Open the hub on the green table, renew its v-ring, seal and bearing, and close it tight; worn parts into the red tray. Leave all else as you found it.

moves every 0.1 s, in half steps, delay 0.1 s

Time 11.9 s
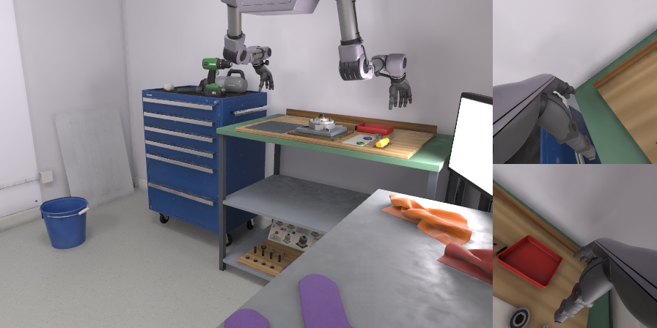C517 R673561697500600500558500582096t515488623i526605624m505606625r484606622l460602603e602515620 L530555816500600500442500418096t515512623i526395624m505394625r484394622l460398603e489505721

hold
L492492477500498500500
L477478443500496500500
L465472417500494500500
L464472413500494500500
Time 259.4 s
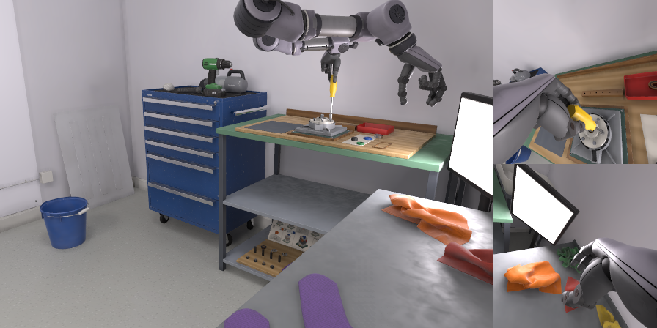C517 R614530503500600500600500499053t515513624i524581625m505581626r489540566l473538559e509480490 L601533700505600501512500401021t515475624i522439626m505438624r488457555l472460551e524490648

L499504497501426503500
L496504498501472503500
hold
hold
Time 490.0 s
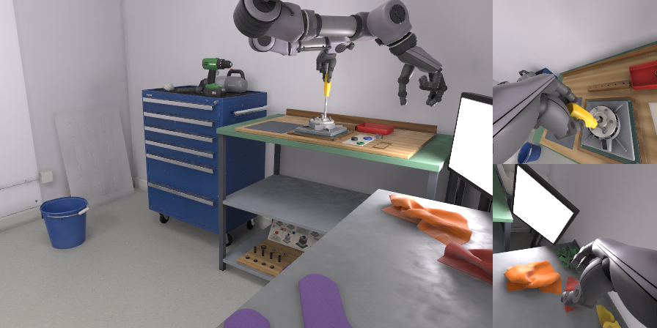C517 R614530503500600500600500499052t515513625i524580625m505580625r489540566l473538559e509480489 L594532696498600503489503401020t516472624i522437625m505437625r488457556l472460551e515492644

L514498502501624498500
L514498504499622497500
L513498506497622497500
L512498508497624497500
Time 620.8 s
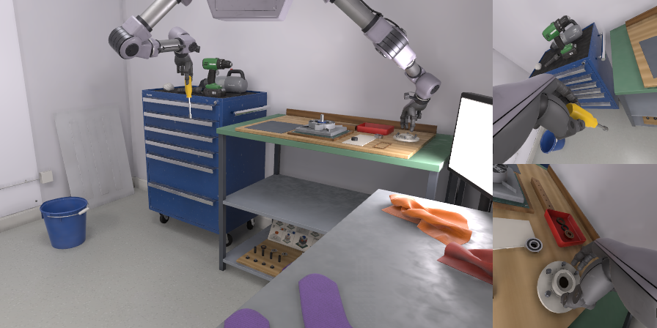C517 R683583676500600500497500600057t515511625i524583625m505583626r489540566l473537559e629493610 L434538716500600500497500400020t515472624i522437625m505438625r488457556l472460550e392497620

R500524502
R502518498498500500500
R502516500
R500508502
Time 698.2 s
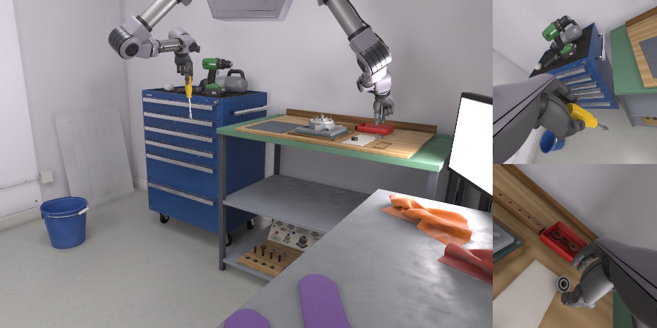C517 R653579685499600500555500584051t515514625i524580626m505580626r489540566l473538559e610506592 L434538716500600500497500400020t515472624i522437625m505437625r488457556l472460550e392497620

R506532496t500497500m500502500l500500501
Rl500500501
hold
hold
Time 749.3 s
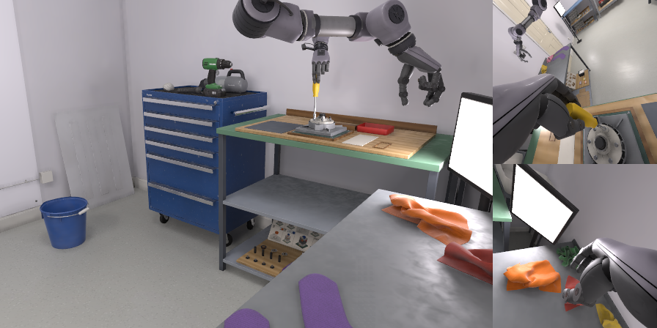C517 R614530502500600500600500498041t515519624i523575626m505575625r489540566l473538559e509480490 L582534702505600499520500598020t515472624i522437625m505437625r488457556l472460550e516475694

L500494500500452500500
L501498503500406500500
L499500502500384500500
L501498498499378497500
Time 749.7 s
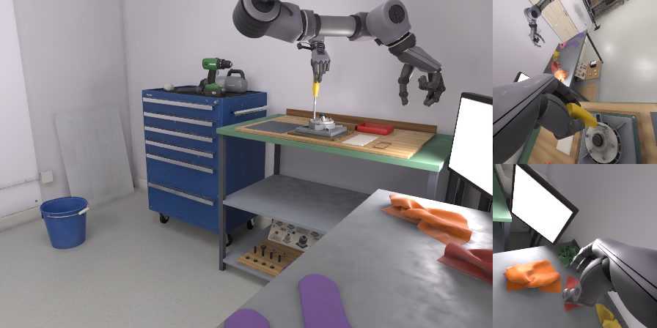C517 R614530502500600500600500498041t515519624i523575626m505575625r489540566l473538559e509480490 L582533703504600502486499599020t515472624i522436625m505437625r488457556l472460550e506472699

L502498496499386497500
L502498496499390497500
L503498497500392496500
L503498497500392496500
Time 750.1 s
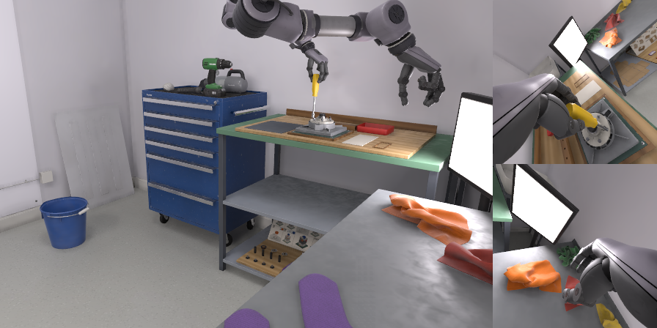C517 R613530502500600500600500498041t515519624i523575626m505575625r489540566l473538559e509480490 L582533703501600504417498555020t515472624i522436625m505437625r488457556l472460550e485466702

L503498497502390496500
L504500500503386499500
L504500502503380499500
L504498502503376499500
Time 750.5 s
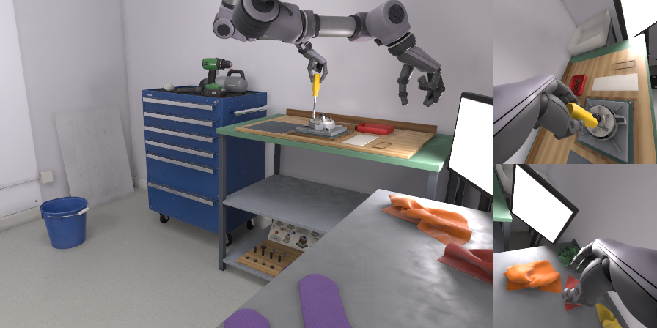C517 R613530502500600500600500498041t515519624i523575626m505575625r489540566l473538559e509480490 L582533702498600503402499478020t515472624i522436625m505437625r488457556l472460550e479479682

L502498501502374501500
L502498501504378502500
L502498501504378502500
L502500501502376501500
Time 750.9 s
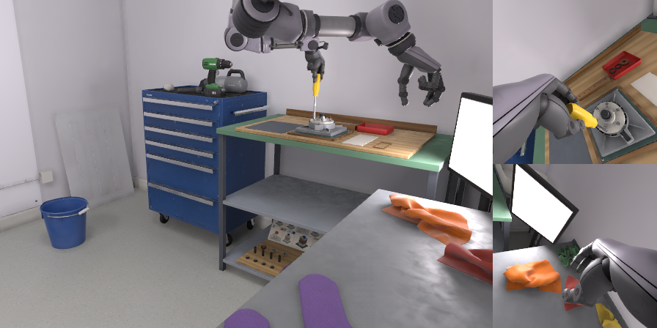C517 R613530502500600500600500498041t515519624i523575626m505575625r489540566l473538559e509480490 L582533703496600501456499410020t515472624i522436625m505437625r488457556l472460550e495491658

L502498501501378503500
L502498501501376503500
L502496501503398503500
L499496502502448505500
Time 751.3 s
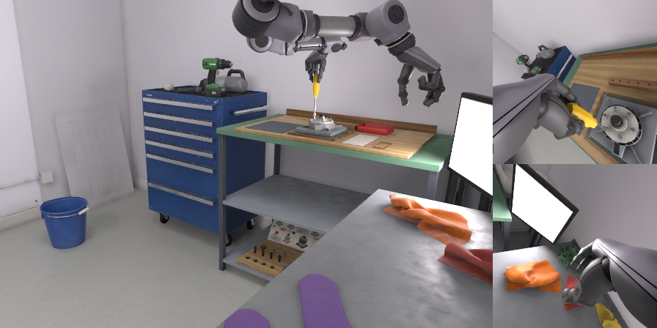C517 R614530502500600500600500498041t515519624i523575626m505575625r489540566l473538559e509480490 L583533703498600497544499410020t515472624i522436625m505437625r488457556l472460550e518491654

hold
hold
hold
L498502499
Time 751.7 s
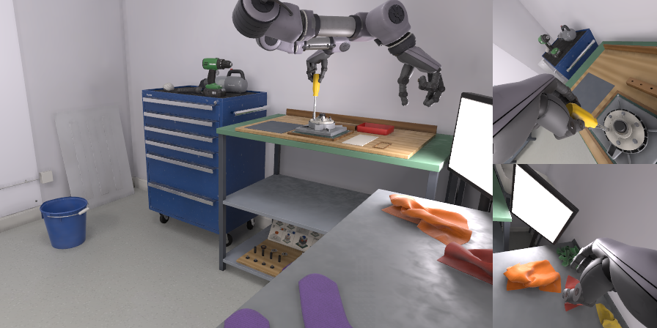C517 R613530502500600500600500498041t515519624i523575626m505575625r489540566l473538559e509480490 L583533703496600497563501422020t515472624i522436625m505437625r488457556l472460550e524490655

L496504498
L496506498
L498506499501508498500
L500506500499550497500
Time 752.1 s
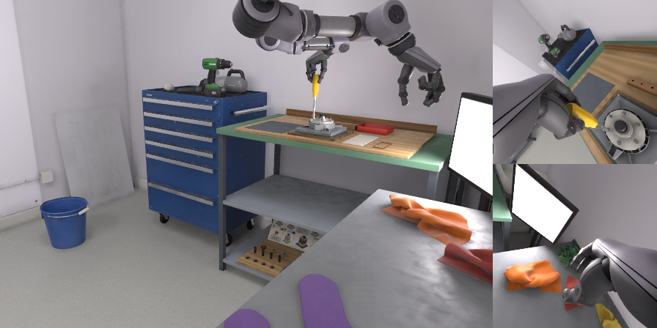C517 R614530502500600500600500498041t515519624i523575626m505575625r489540566l473538559e509480490 L582534703496600498562501422020t515472624i522437625m505437625r488457556l472460550e524490655

L499506497498594499500
L498506495499618502500
L500506496500622500500
L500506496498624499500
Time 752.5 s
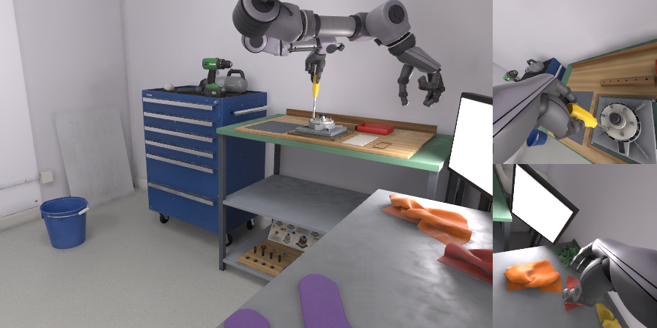C517 R614530502500600500600500498041t515519624i523575626m505575625r489540566l473538559e509480490 L583534703495600500501500400020t515472624i522437625m505437625r488457556l472460550e510492652

L497506497498624499500
L498506495499624497500
L496506494499622497500
L495506496498622499500
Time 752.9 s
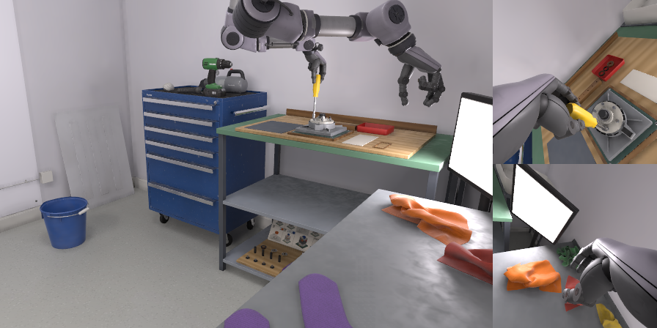C517 R614530502500600500600500498041t515519624i523575626m505575625r489540566l473538559e509480490 L583534703497600504422500438020t515472624i522437625m505437625r488457556l472460550e488488663

L496506498497620501500
L496506498496618500500
L494506499496610500500
L494506499496608500500
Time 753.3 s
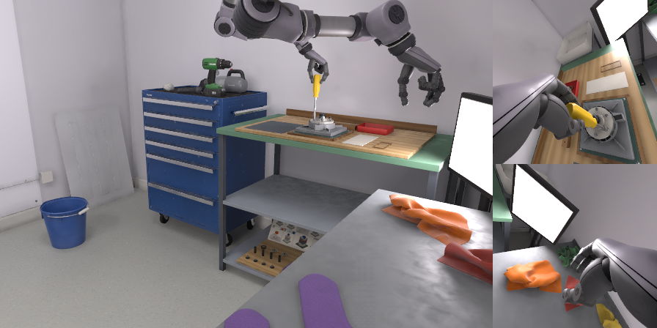C517 R614530502500600500600500498041t515519624i523575626m505575625r489540566l473538559e509480490 L583534702500600506402499519020t515472624i522437625m505437625r488457556l472460550e480474689

L494506499497610501500
L496506500497612501500
L496506500497618501500
L496506500497624501500
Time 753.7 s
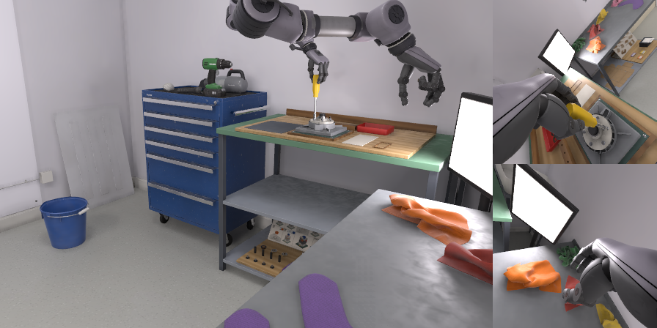C517 R614531502500600500600500498041t515519624i523575626m505575625r489540566l473538559e509480490 L582534703504600504446499584020t515472624i522437625m505437625r488457556l472460550e491467702

L496506500498624504500
L498504499498598504500
L499504497498550504500
hold
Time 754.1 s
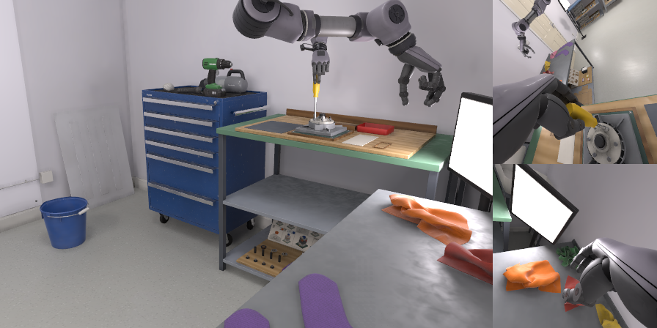C517 R614530502500600500600500498041t515519624i523575626m505575625r489540566l473538559e509480490 L582534702506600499518500598020t515472624i522436625m505437625r488457556l472460550e514474695

hold
hold
L498498499
L498494499500492500500
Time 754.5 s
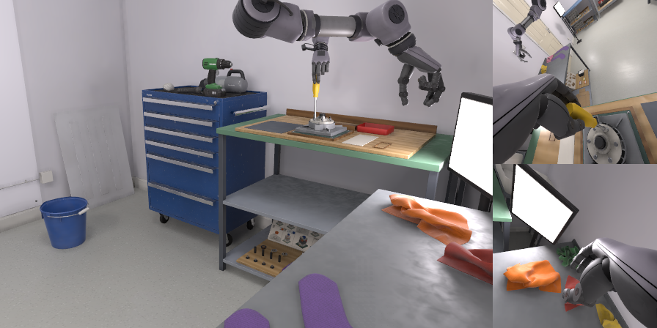C517 R614530502500600500600500498041t515519624i523575626m505575625r489540566l473538559e509480490 L582534703505600499520500598020t515472624i522436625m505437625r488457556l472460550e516475694

L500494500500450500500
L500498500500406500500
L498500499500384500500
L501498498498378499500
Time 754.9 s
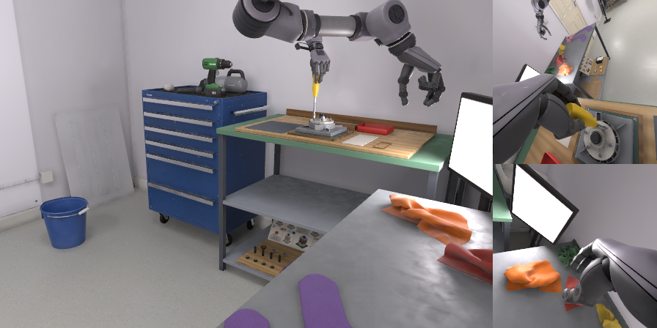C517 R613530502500600500600500498041t515519624i523575626m505575625r489540566l473538559e509480490 L582534703504600502475499597020t514472624i522436625m505437625r488457556l472460550e506472699

L503498497499382497500
L503498497499392497500
L502498495500392496500
L502498496502394496500
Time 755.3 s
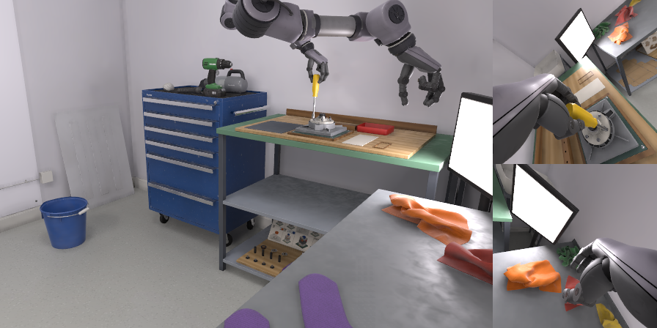C517 R613530502500600500600500498041t515519624i523575626m505575625r489540566l473538559e509480490 L582534703500600504412499547020t514472624i522436625m505437625r488457556l472460550e486467701

L503500497501390498500
L504500500501384498500
L504498502503380499500
L502498501504378500500
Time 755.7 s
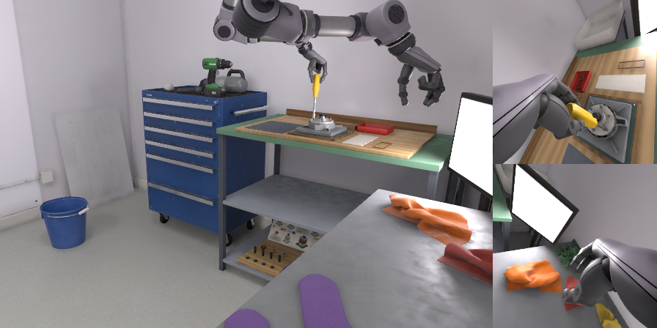C517 R613530502500600500600500498041t515519624i523575626m505575625r489540566l473538559e509480490 L582534702498600502406499467020t514472624i522436625m505437625r488457556l472460550e480479682

L502498501504376500500
L502500501502374501500t506463484i498523490m500515493
L501500503502376501500
L501498503503378503500
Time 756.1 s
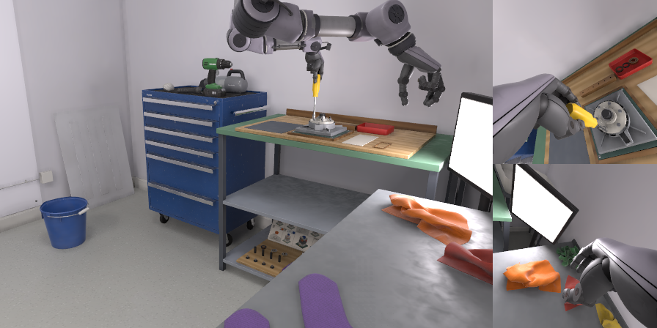C517 R613530502500600500600500498041t515519624i523575626m505575625r489540566l473538559e509480490 L582534703497600500467499406020t514472624i522436625m505437625r488457556l472460550e494491658

L500498500503378503500
L502496501501376503500
L499496502501402503500
L499496502501446503500
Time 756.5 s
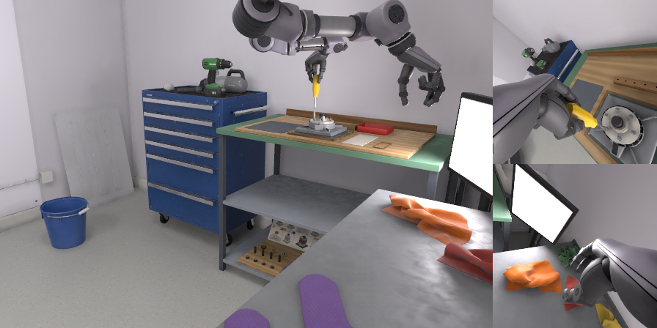C517 R613530502500600500600500498041t515519624i523575626m505575625r489540566l473538559e509480490 L582534703497600497551499414020t514472624i522436625m505437625r488457556l472460550e518491654

L498498499501484503500
hold
hold
hold
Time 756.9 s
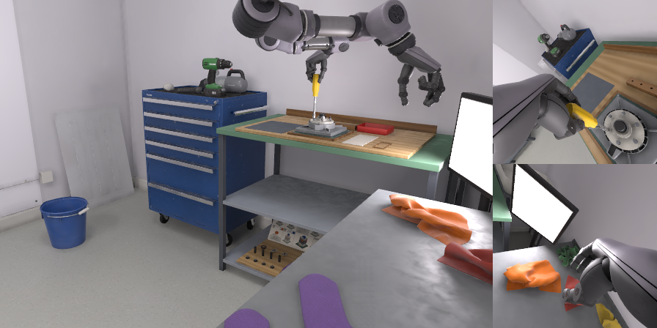C517 R614530502500600500600500498041t515519624i523575626m505575625r489540566l473538559e509480490 L582533703497600497563500422020t515472624i522436625m505437625r488457556l472460550e524490655

hold
L502502501
L504504502
L502506501
L499506497500508500500
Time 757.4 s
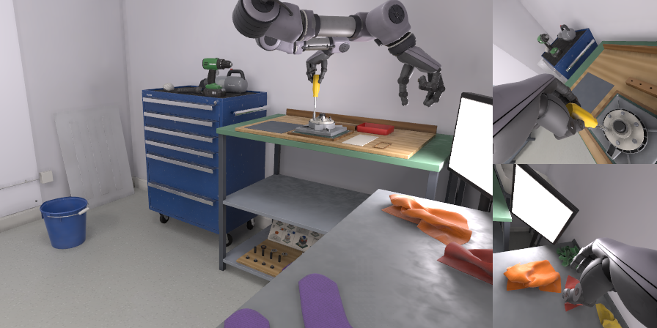C517 R614530502500600500600500498041t515519624i523575626m505575625r489540566l473538559e509480490 L583534703497600497563500422020t515472624i522436625m505437625r488457556l472460550e524490655

L499506497500550500500
L499506497498594499500
L497506497498618499500
L497506497500622500500
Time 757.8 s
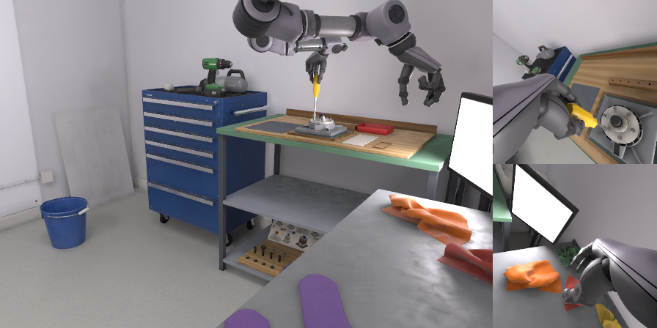C517 R614530502500600500600500498041t515519624i523575626m505575625r489540566l473538559e509480490 L583534703496600498522499402020t515472624i522437625m505437625r488457556l472460550e516491653

L498506495500622500500
L497506497501622498500
L495506496499622497500
L495506496498624499500
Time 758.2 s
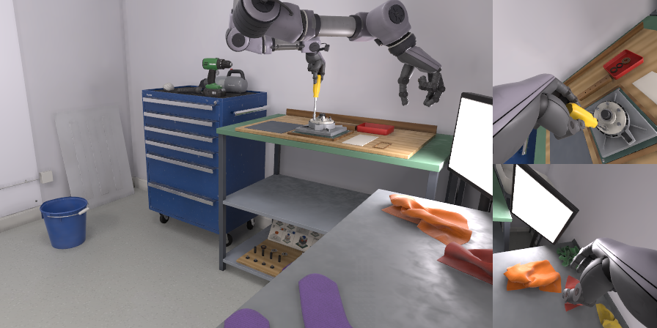C517 R614530502500600500600500498041t515519624i523575626m505575625r489540566l473538559e509480490 L583534703496600503438500422020t515472624i522437625m505437625r488457556l472460550e493490659

L495506496498622499500
L495506498498622499500
L495506498498618499500
L494506499497616501500
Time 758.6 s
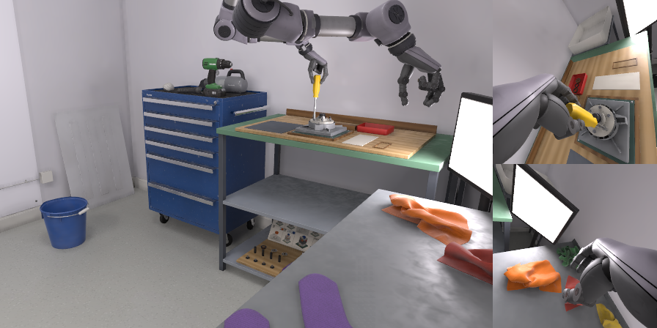C517 R614530502500600500600500498041t515519624i523575626m505575625r489540566l473538559e509480490 L583534702499600506400499500020t515472624i522437625m505438625r488457556l472460550e480478683

L494506499496610500500
L495506502496612500500
L495506502497614501500
L496506498497620501500
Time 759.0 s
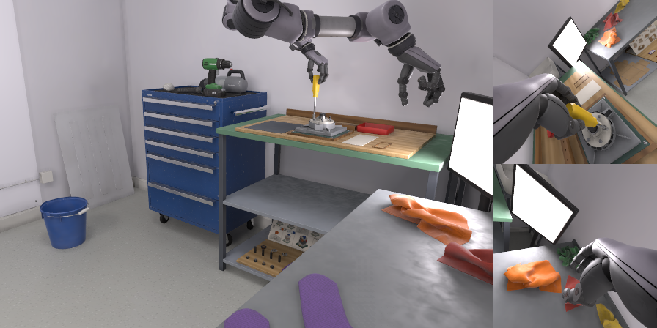C517 R614531503500600500600500498041t515519624i523575626m505575625r489540566l473538559e509480490 L582535703503600504431499572020t515472624i522437625m505438625r488457556l472460550e488467701

L496504498497622501500
L498504499499622502500
L498500499498594504500
L499494497498544504500
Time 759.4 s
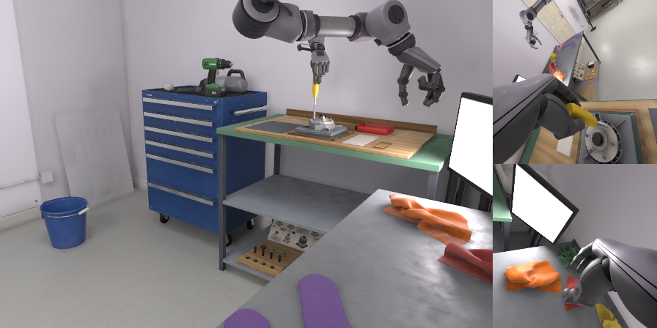C517 R614530502500600500600500498041t515519624i523575626m505575625r489540566l473538559e509480490 L582535703506600500510499600020t515472624i522436625m505437625r488457556l472460550e510474697

L497494501501480503500
L500496500502422501500
L500500500499388502500
L501500498498380499500
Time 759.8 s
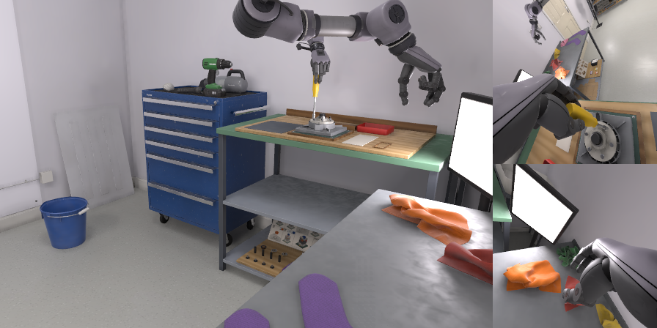C517 R614530502500600500600500498041t515519624i523575626m505575625r489540566l473538559e509480490 L582534703504600502483498598020t515472624i522436625m505437625r488457556l472460550e509473698

L501498498499382497500
L499498497499386497500
L502498496499388497500
L504498495500392496500
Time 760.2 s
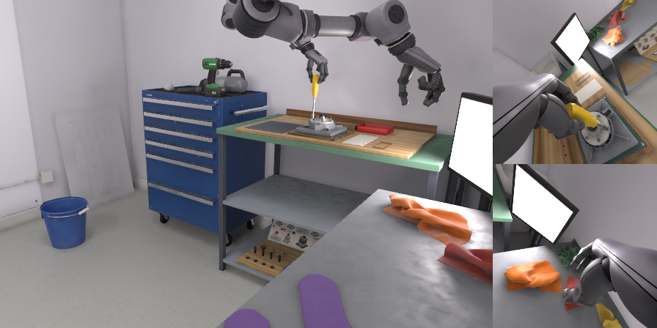C517 R613530502500600500600500498041t515519624i523575626m505575625r489540566l473538559e509480490 L582534703500600504414498552020t515472624i522436625m505437625r488457556l472460550e487466702

L503498497502392496500
L503500499503386499500
L503500499503378499500
L502500501503378499500
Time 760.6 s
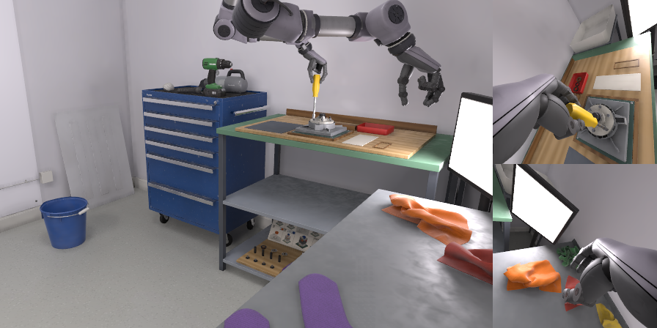C517 R613530502500600500600500498041t515519624i523575626m505575625r489540566l473538559e509480490 L582534702498600503404499473020t515472624i522436625m505437625r488457556l472460550e480478684

L501498503503378499500
L504498502504376502500
L502500501504378502500
L502498501502376501500
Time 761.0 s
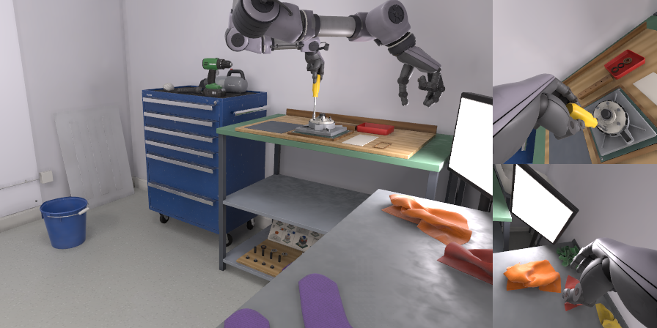C517 R613530502500600500600500498041t515519624i523575626m505575625r489540566l473538559e509480490 L582534703496600500461499408020t515472624i522436625m505438625r488457556l472460550e493490659

L499498502501378503500
L501498503501376503500
L502498501503390503500
L500496500503434503500
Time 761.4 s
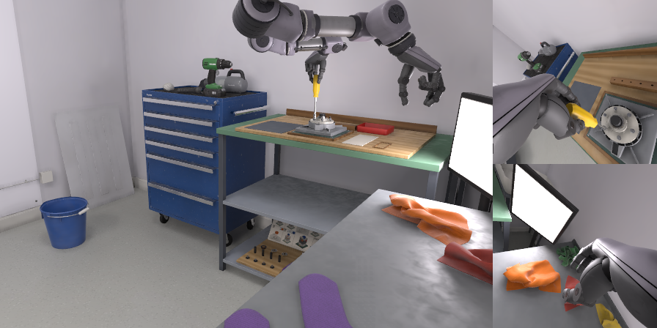C517 R614530502500600500600500498041t515519624i523575626m505575625r489540566l473538559e509480490 L583534703498600497546499411020t515472624i522436625m505438625r488457556l472460550e516491654

L500496500501474503500
hold
hold
L500500500
L498502499499500502500
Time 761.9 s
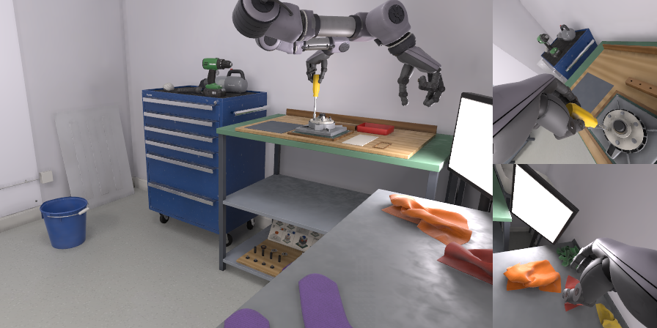C517 R614530502500600500600500498041t515519624i523575626m505575625r489540566l473538559e509480490 L583534703497600497563500422020t515472624i522436625m505437625r488457556l472460550e524490655

L496504500497500501500
L498506499
L498506499500508500500
L501506498500548500500
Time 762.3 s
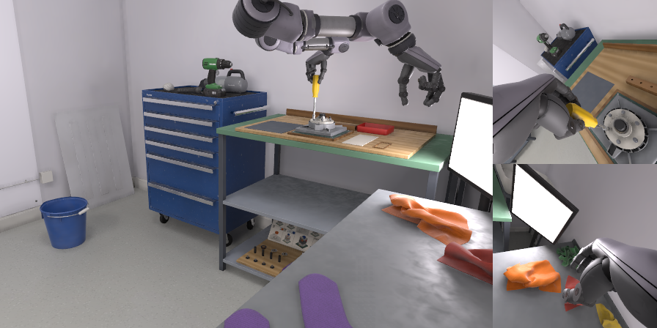C517 R613530502500600500600500498041t515519624i523575626m505575625r489540566l473538559e509480490 L582535703496600496563499422020t515472624i522436625m505437625r488457556l472460550e524490655

L499506497500594500500
L497506497500616500500
L500506496500624500500
L500506496498622499500
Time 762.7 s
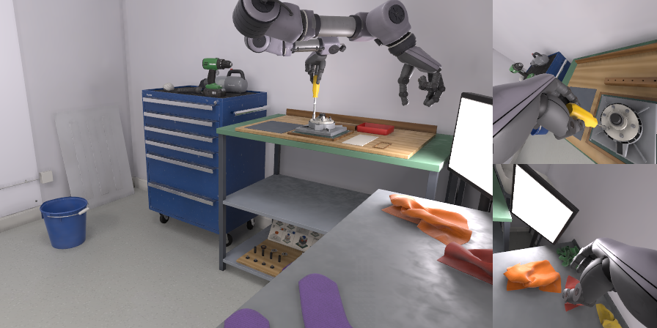C517 R614530502500600500600500498041t515519624i523575626m505575625r489540566l473538559e509480490 L582535703495600499511500401020t515472624i522436625m505437625r488457556l472460550e510492653

L498506495498622499500
L495506496498626499500
L497506497499622497500
L497506497498622499500
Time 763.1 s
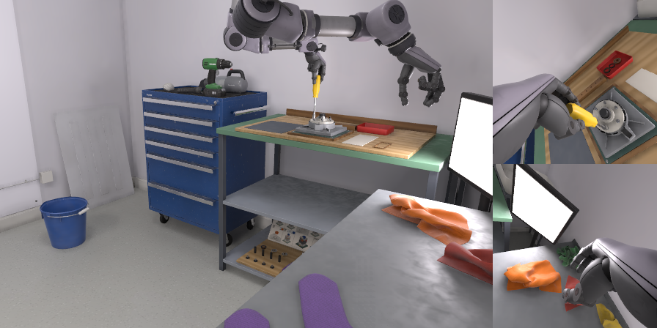C517 R614530502500600500600500498041t515519624i523575626m505575625r489540566l473538559e509480490 L583535703495600504429499429020t515472624i522437625m505438625r488457556l472460550e488488663

L495506496498620499500
L495506498496618498500
L494506499496616500500
L494506499497612501500
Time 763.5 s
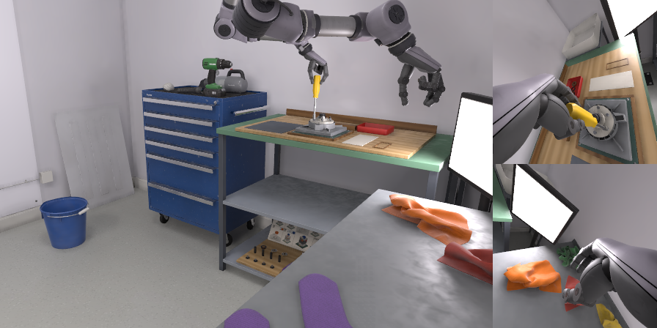C517 R614530502500600500600500498041t515519624i523575626m505575625r489540566l473538559e509480490 L583535702499600506400499509020t515472624i522437625m505438625r488457556l472460550e480475689

L496506500497610501500
L496506500497616501500
L496506500497618501500
L496504500497624501500
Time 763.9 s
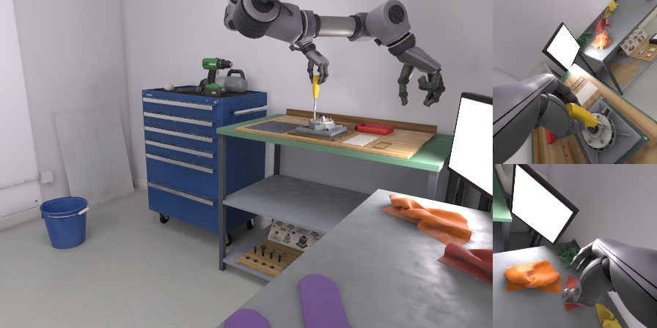C517 R614531502500600500600500498041t515519624i523575626m505575625r489540566l473538559e509480490 L582535703504600505438498579020t515472624i522437625m505438625r488457556l472460550e492468701

L496504500497622503500
L498504499498592504500
L499504497498544504500
hold
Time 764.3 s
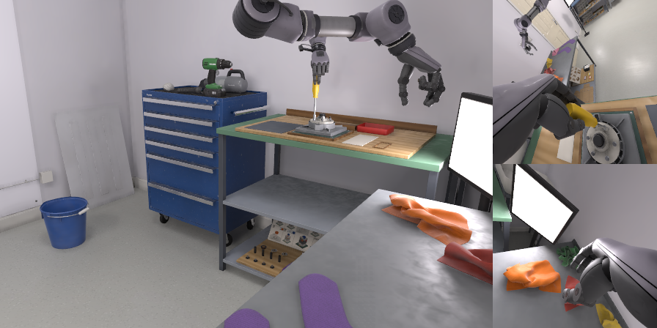C517 R614530502500600500600500498041t515519624i523575626m505575625r489540566l473538559e509480490 L582535703506600500515499599020t515472624i522437625m505438625r488457556l472460550e514475695

L498504499
hold
L499500497
L498496499
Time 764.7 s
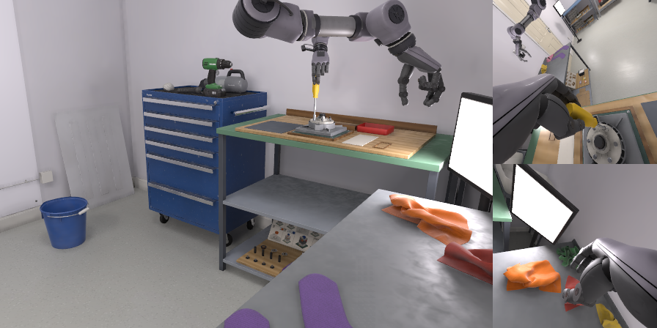C517 R614530502500600500600500498041t515519624i523575626m505575625r489540566l473538559e509480490 L582535703505600499520500598020t515472624i522436625m505438625r488457556l472460550e516475694

L500494500500470500500
L502496501502422501500
L499498502502388501500
L501500498499378497500
